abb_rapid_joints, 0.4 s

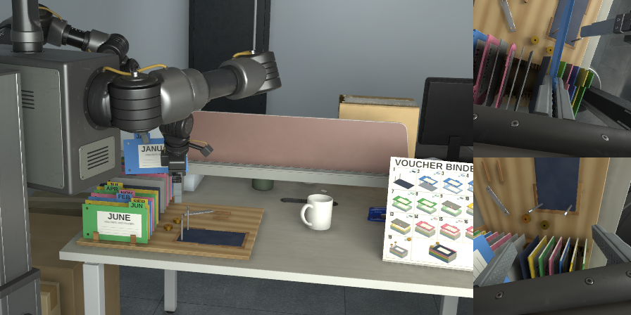R joints 96 20 -110 117 -65 -21 64, 498 -106 931, 29 14 -95, -82 -46 -32, 110. L joints 109 15 -117 87 -47 27 -76, 572 50 1029, -5 -36 -93, -91 -37 19, 3. Torso joints 767. Base. Camera -981 -974 1489, 87 41 -27, 43 -90 3
T_ROB_R: MoveAbsJ [95.9,20.5,-109.6,117.0,-65.1,-20.5,64.5], vmax, fine, tool0;
T_ROB_R: g_MoveTo 110.0;
T_ROB_L: MoveAbsJ [109.1,15.1,-117.4,87.2,-46.8,27.5,-75.6], vmax, fine, tool0;
T_ROB_L: g_MoveTo 3.3;
Set_torso [766.6];
Set_base [0.0,0.0,0.0];

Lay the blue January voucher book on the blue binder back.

T_ROB_R: MoveAbsJ [95.6,20.5,-108.4,123.4,-61.8,-34.7,58.8], vmax, fine, tool0;
T_ROB_L: MoveAbsJ [99.9,15.4,-111.7,77.1,-42.5,36.2,-69.6], vmax, fine, tool0;
T_ROB_L: g_MoveTo 0.1;
